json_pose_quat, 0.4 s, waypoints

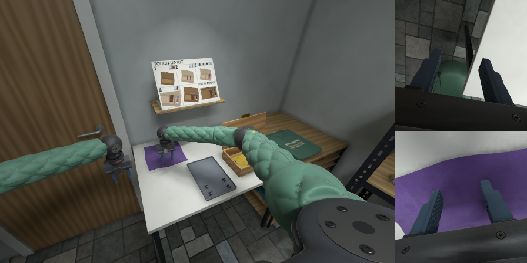R 921 -355 40, 0 0 -100, 21 98 0, 51. L 787 -64 163, 0 0 -100, -18 -98 0, 50. Base. Head -35 32. Camera 142 -55 782, 69 -48 -54, -57 -82 0
{"right": {"position": [0.921, -0.355, 0.040], "rotation": [0.001, -0.105, -0.995, -0.002], "gripper": 0.051}, "left": {"position": [0.787, -0.064, 0.163], "rotation": [0.000, -0.996, 0.089, -0.001], "gripper": 0.050}, "base": [0.000, 0.000, 0.000], "head": [-0.611, 0.560]}

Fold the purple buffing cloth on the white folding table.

{"right": {"position": [0.915, -0.356, 0.014], "rotation": [0.000, -0.109, -0.994, -0.001]}, "head": [-0.609, 0.560]}
